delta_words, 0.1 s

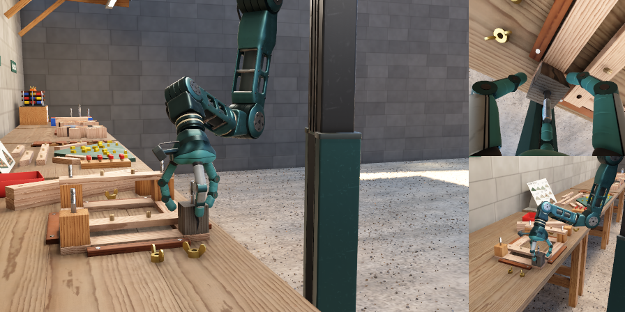R -87 235 1023, 1 100 0, -33 0 94, 75, tips 0 -46 152, 40 23 152, -40 23 152. Base. Camera 306, 0 13 99, 100 0 0

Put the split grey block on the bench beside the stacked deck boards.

R down 11 tipaway 0 open 3t500500500i501501500m499501500 B500500500
